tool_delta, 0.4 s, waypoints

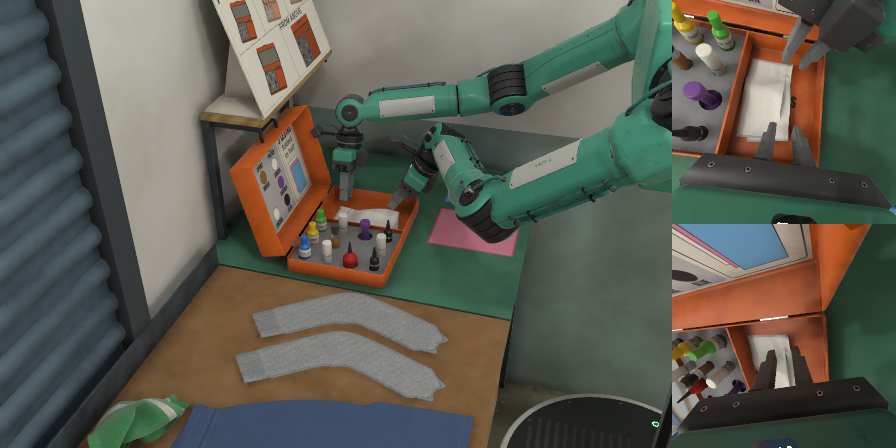R -2 943 1549, -8 96 -26, 31 27 91, 22. L 117 938 1504, -52 84 19, 33 -1 94, 23. Base. Camera 999, -2 55 83, 100 3 0

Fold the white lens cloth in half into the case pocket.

R501503499501501500500 L500503500500500500500 B500500500
